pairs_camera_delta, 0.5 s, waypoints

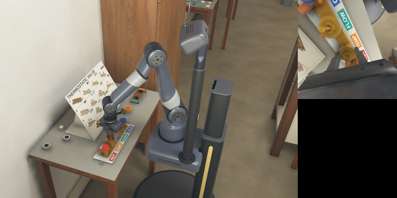R -200 207 1655, -2 81 59, 84 33 -42, 47. Base. Camera 1218, 3 -81 -59

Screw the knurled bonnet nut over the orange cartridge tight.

position x=+1 y=+0 z=+1 rotation rx=-0.7 ry=+24.8 rz=+18.2 grip=-10 | base forward=+0 left=+0 turn_left=+0.0
